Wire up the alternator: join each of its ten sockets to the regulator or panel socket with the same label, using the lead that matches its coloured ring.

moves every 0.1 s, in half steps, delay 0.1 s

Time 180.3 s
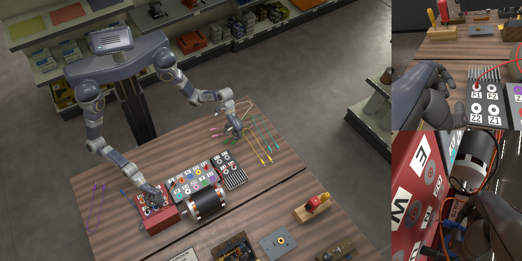C557 R425875366507550414600495505002t517534606i518557609m506545563r490543556l478542551e334859454 L525848453474589463419500559014t517474607i517432608m506457574r490460566l479461559e477855530

hold
hold
R496500501
hold
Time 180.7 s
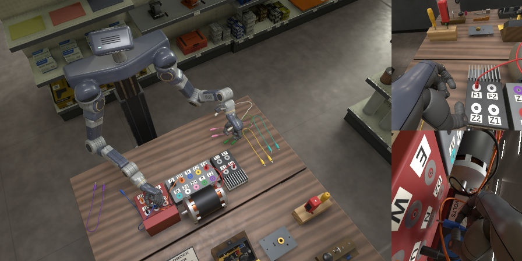C557 R425875366507550414600495505002t517534606i518557609m506545563r490543556l478542551e334859454 L525848453474589463419500559014t517474607i517432608m506457574r490460566l479461559e477855530

hold
hold
R497502505
R495506509500500498500t501508496i502491495
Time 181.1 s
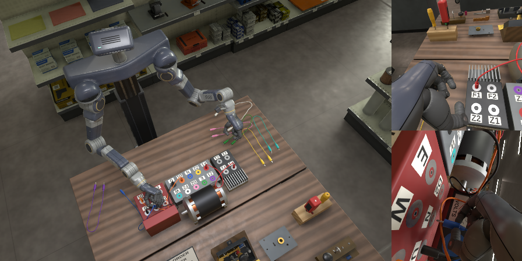C557 R424875366507550414600495505002t517534606i518557609m506545563r490543556l478542551e334859454 L525848453474589463419500559014t517474607i517432608m506457574r490460566l479461559e477855530

R497508506t501509495i502490494
R499510504t501510495
R498512502
R496512501i502490494
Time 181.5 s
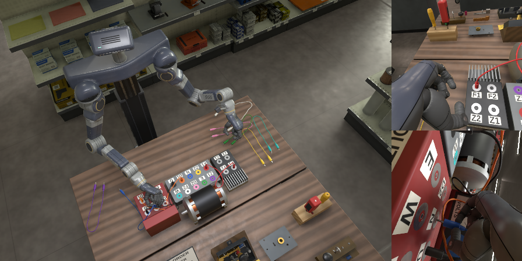C557 R424877367507550414600494505002t517534606i518557608m506545563r490543556l478542551e334860456 L525848454474589463419501559014t517474607i517432608m506457574r490460566l479461559e477855530

R496514501
R496516503500500500500t502512494i503488493
Rt502514493i503486492
Rt503516491i504484490
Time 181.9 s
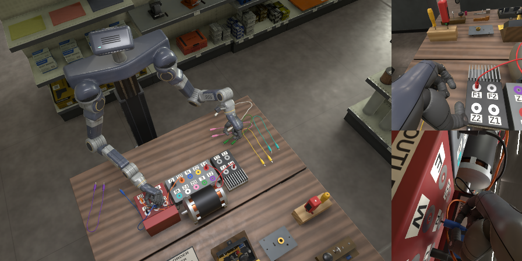C557 R424879367508549413600494505001t517535606i518557608m506545563r490543556l478542551e334860457 L525848454474589463419501559014t517474607i517432608m506457574r490460566l479461559e477855530

R496506501t503518490i504483489
Rt503520489i504481487
Rt503520488
Rt503515492i503486491m500500503r500499502l500499501
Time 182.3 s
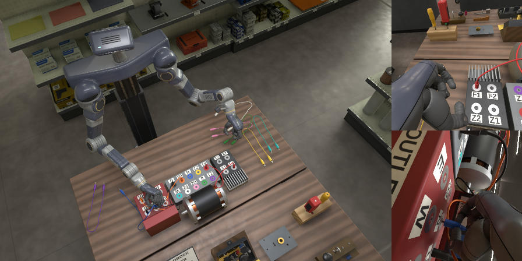C557 R424879367508549413600494505001t517535606i519557608m506545563r490543556l478542551e334860457 L525848454474589463419500559014t517474607i517432608m506457574r490460566l479461559e477855530

R498504502t502504498i501498497m500499506r500499503l501498505
R498502502t501495501i499506499m500499510r500498508
R498498502t501494502i499508500m500499508r500499505
R498482500499500506500t501493502i499507500m500500506l500500502
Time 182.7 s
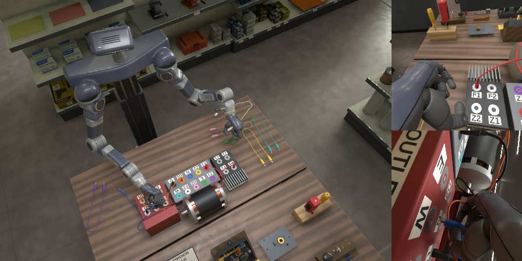C557 R424879367507550414600494505006t518532606i518562607m506543572r490540563l478540556e334860457 L525848453474589463419500559014t517474607i517432608m506457574r490460566l479461559e477855530

R498468500499500510500t500497500i499503500r500500502l500500502
R498476502499500508500t500500499
Ri500499500r500500502l500500502
Rr500500502
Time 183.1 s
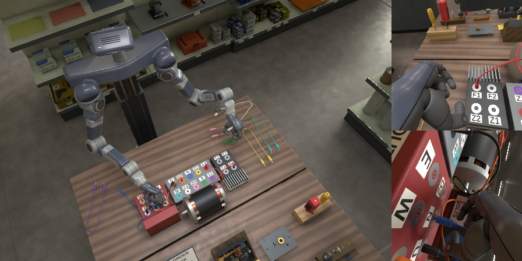C557 R424875367505550413600500505010t518530606i518565608m506543575r490540565l478540559e335859455 L525848454474589463419501559014t517474607i517432608m506457574r490460566l479461559e477855530

hold
Rt500504500i501496500l501499501
Ri501495500
hold
R498500502t499502500i500495500
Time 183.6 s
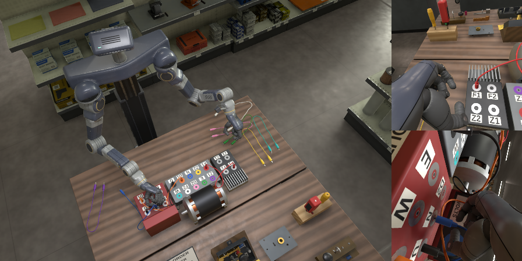C557 R424875367505550413600500505004t518533606i518560608m506543575r490540566l479539559e335859455 L525848453474589463419500559014t517474607i517432608m506457574r490460566l479461559e477855530

Ri500495500
Rt500502500i500495500
Rt500503500i500495500
Rt500503500i500495500
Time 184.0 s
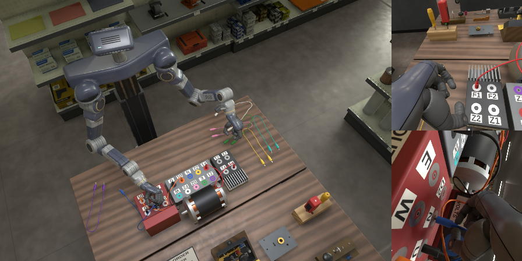C557 R424875367505550413600500505000t517535607i519555608m506543575r490540566l479539559e335859455 L525848453474589463419500559014t517474607i517432608m506457574r490460566l479461559e477855530

Rt500503500i500499500
Rt501506496i502493496m500500498r500500499l500500499
Rt502514491i503486490m500500497r500500497l500500497
Rt503520486i504480485m500500497l501500497
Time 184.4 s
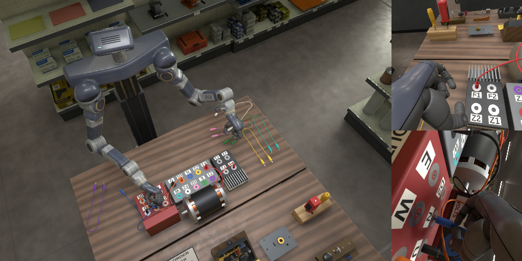C557 R424875367505550413600500505000t518537606i520554608m506544573r490540565l478539558e335859455 L525848454474589463419500559014t517474607i517432608m506457574r490460566l479461559e477855530

Rm500500497r500500497l501501497
Rt502516491i503483489m500500497r500500497l501501498
Rt501512494i502487492m500500497l501501498
Rt501509495i502489493m500500497r500500497l500500498
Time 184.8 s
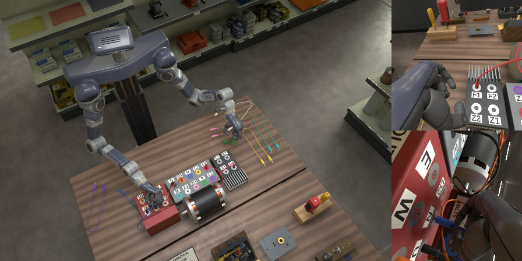C557 R424875367505550413600500505000t518537606i519553609m507544569r490540561l479540555e335859455 L525848454474589463419501559014t517474607i517432608m506457574r490460566l479461559e477855530

Rt501510495m500500497l500500498
Rt501512493i502487491m500500497r500501497l500500498
R496502501t501514492i502485490m500500497r500501497l500501498
Rt502516490i503484488m500500497
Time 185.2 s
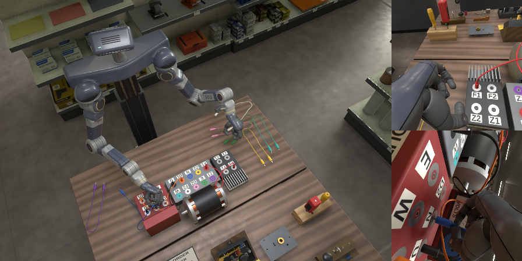C557 R424875367505550413600500505000t518537606i519553609m507544565r490541558l479540552e335859455 L525848454474589463419500559014t517474607i517432608m506457574r490460566l479461559e477855530

R498502502t503518489i504482487m500501498r500501498l500501499
R498504502t502520487i504480485l500501499
R498508500t503520486i505480484m500501499r500501499
R496512501r500502499
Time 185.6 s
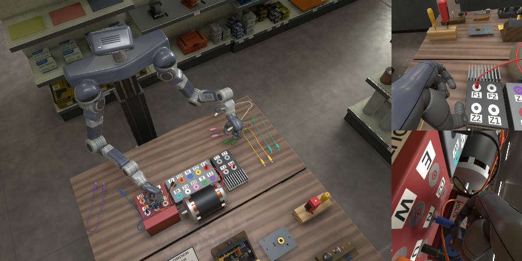C557 R424875367505549413600499505000t517538606i519553609m507545563r490542556l478542551e335859455 L525848454474589463419501559014t517474607i517432608m506457574r490460566l479461559e477855530

R496516501
R496518501
R494522501
R494526503
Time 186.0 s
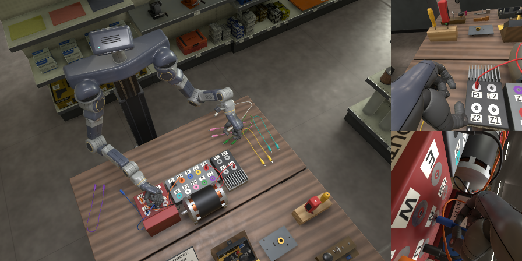C557 R424876367505548413600499505000t517538605i519554609m507545563r490543556l478542551e335859455 L525848454474589463419501559014t517474607i517432608m506457574r490460566l479461559e477855530

R494530503
R492534501
R490532501
hold
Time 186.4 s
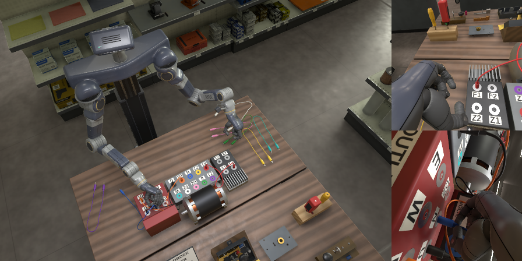C557 R424877367506548412600498506000t515539605i519554609m507545563r490543556l478542551e335860456 L525848454474589463419501558014t517474607i517432608m506457574r490460566l479461559e477855530

hold
hold
R496510503
R500494502t505518489
R502490502t504512493i503486489m500500502r499499502l500499501
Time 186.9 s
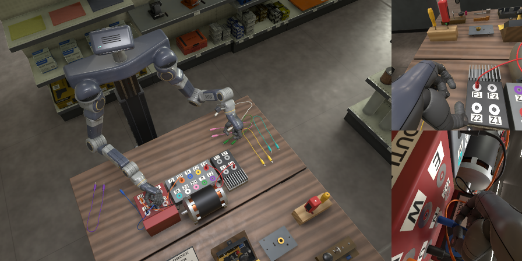C557 R424877367505550413600499505000t516539605i519554609m507545563r490543556l478542551e335860455 L525848454474589463419500559014t517474607i517432608m506457574r490460566l479461559e477855530

R498490502t502500499i501501496m500499504r500497504l501499503
R499490504t501491502i499511499m500499509r500497510l501497506 L499496504500500500500
R499488504t500489503i498513500m500501507l501498507 L499498504
R498490502t499489502i498511501m500500506
